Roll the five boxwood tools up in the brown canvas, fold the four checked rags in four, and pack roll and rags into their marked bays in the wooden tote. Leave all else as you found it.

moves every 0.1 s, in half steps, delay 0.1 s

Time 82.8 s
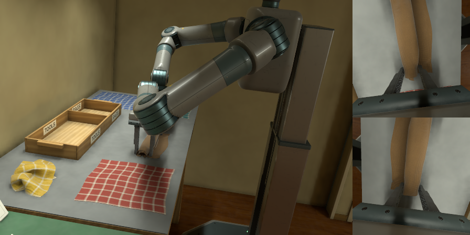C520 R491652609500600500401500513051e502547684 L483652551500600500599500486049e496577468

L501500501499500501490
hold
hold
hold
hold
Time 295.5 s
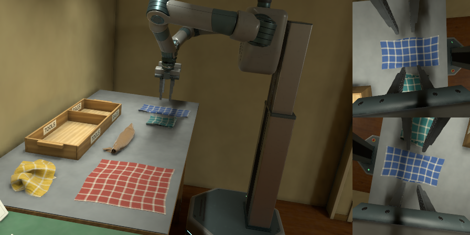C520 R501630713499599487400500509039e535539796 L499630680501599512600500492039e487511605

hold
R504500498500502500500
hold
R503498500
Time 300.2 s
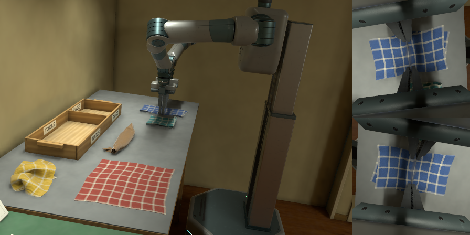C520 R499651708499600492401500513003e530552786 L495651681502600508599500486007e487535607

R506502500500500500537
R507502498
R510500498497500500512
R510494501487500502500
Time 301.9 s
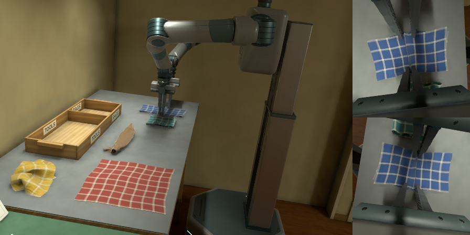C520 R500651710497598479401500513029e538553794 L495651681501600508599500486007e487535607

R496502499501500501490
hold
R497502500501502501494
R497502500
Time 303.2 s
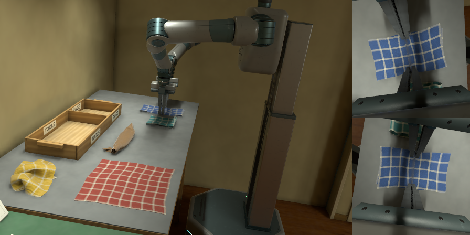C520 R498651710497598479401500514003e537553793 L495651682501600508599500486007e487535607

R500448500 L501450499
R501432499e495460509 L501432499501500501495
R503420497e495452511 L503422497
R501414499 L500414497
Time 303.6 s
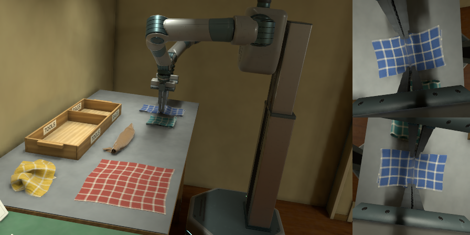C520 R498645710497598479401500514003e537550794 L495646682501600509599500486004e486531606

R497406500 L497406500
R494398500 L494398500e500428486
R493394499 L493394499e503424491
R493392499 L493392499
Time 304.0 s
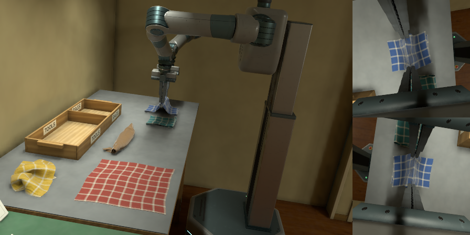C520 R497632710497598479401500514003e537542797 L494633682501600509599501486004e486522603

R493400499 L493400499
R493412499 L493412499
R496438499 L496438499
hold
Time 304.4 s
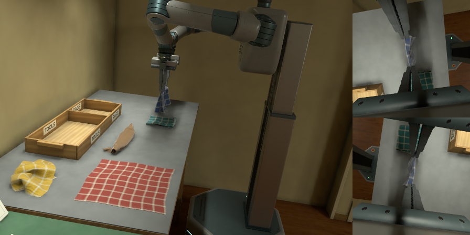C520 R496617710497598479401500514003e536533798 L493617682501600509599500486004e487510601

hold
hold
hold
hold
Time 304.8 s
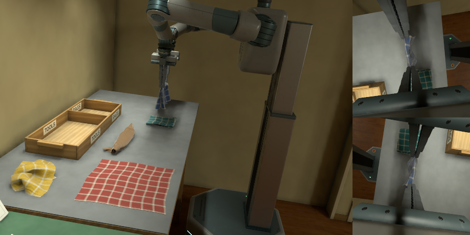C520 R496613710497598479401500514003e536531798 L493613682501600509599500486004e487508600

hold
hold
L501498496
L500498494
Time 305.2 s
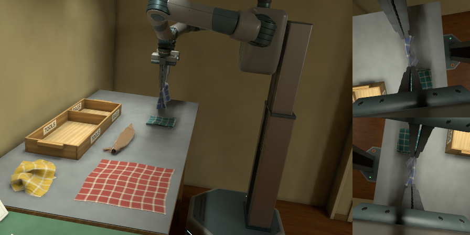C520 R496613710497598479401500514003e536531798 L493613682501600509599500486004e487508600

hold
L501498496
hold
hold
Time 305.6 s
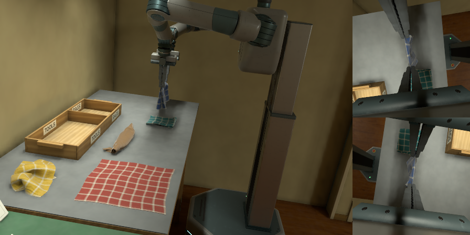C520 R496613710497598479401500514003e536531798 L492613682501600509599500486004e487508600

hold
hold
hold
hold
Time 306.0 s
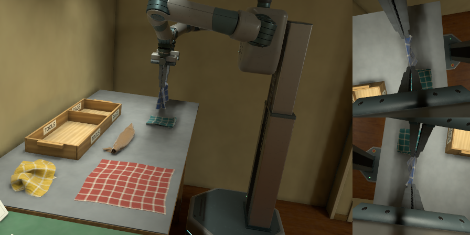C520 R496613710497598479401500514003e536531798 L493613682501600509599500486004e487508600

hold
hold
hold
hold
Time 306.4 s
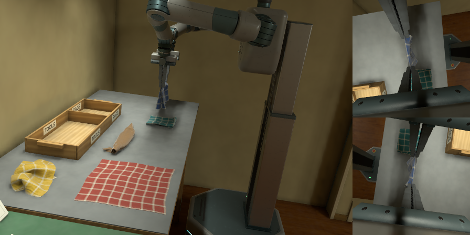C520 R496613710497598479401500514003e536531798 L493613681501600509599500486004e487508600

hold
hold
hold
hold
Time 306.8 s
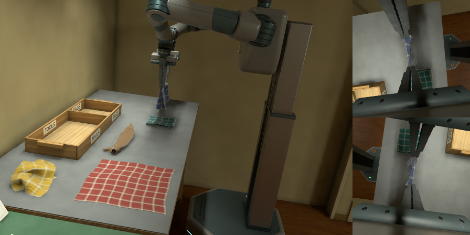C520 R496613710497598479401500514003e536531798 L493613682501600509599500486004e487508600

hold
hold
hold
R499498499500500503500 L499498499499500501500
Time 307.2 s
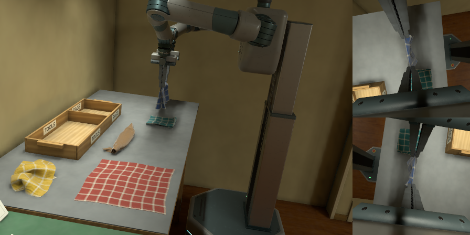C520 R496613710497598479401500514003e536531798 L493613682501600509599500486004e487508600

R483500500500500511500 L483500500500500511500
R465502502503500523500 L465502502502500521500
R444506507505500535500e500504497 L442506506504500534500
R428508509507500542500 L427508507505500544500
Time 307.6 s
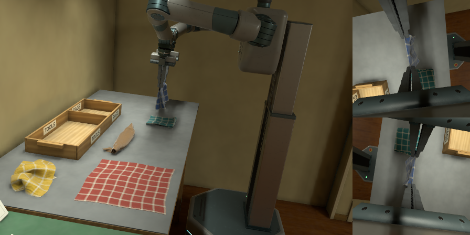C520 R493613711492598480401494514003e537532798 L489614682495599509599506486004e487507600

R418508511508500549500 L417510509507500548500
R414508509507500551500 L414510509508500552500e501504525
R413506511507500554500 L413510511508500552500
R414508509507500554500 L414510509507500554500
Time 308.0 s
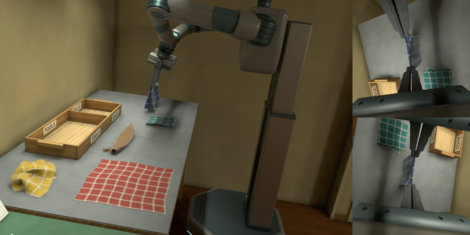C520 R482615712472594483404474513003e537533799 L479615683475596512596526487004e487506603

R425512509507500551500 L425514509507500551500
R441520507507500548500 L441520507507500548500
R470530502505500538500 L470532502505500538500
R497540497504500528500e516556498 L499540499505500527500
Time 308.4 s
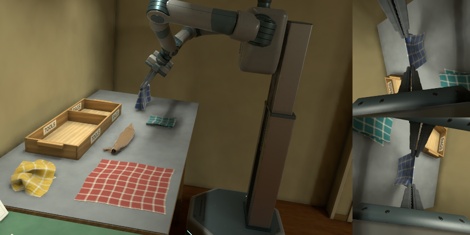C520 R469617714446583486416447511003e539540799 L466618685449585515584553488004e487511606

R522546494502500518500e517552500 L524546495505500518500
R539548491502500513500 L539550493503500511500
R551550490 L549552492502500507500e500574506
R554550490500500506500 L555552492500500506500e501584499
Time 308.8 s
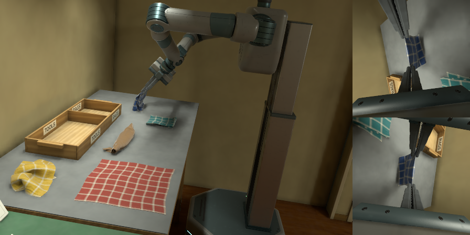C520 R472624714438577487422439510003e541548799 L468625685441579517578561489004e486520609

R556552490 L556552490
R559552490500500503500 L559552490502500504500
R559552490500500503500 L559552490502500504500
R562550490 L561552491
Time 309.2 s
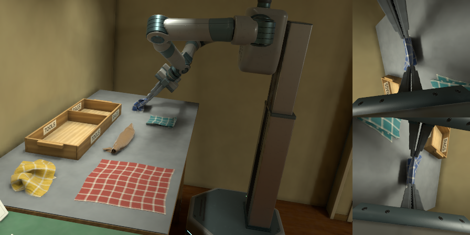C520 R480632712436576487423437510003e545556799 L477633684439578517577563489004e487532609

R561550491502500504500 L561550491500500503500e513576507
R561548491 L561548491500500503500e517588497
R558542491 L559542490
R555536489 L555536489
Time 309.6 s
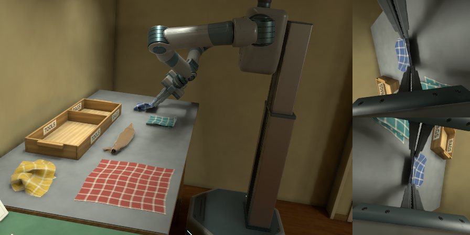C520 R489640711435575488424436510003e549564799 L485641683438577517576564489004e488543610

R554532490e517528497 L551530490
R549528492 L549528492
R548524493 L548526493
R541520492 L542520493
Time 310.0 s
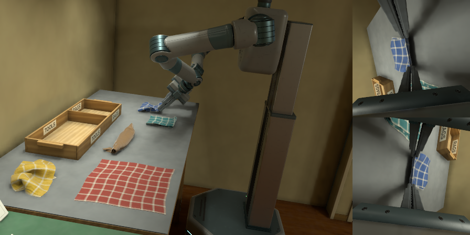C520 R496645710435575488424436510003e552569798 L493646681438576517576564489004e491552611

R531514494 L530514495
hold
hold
hold
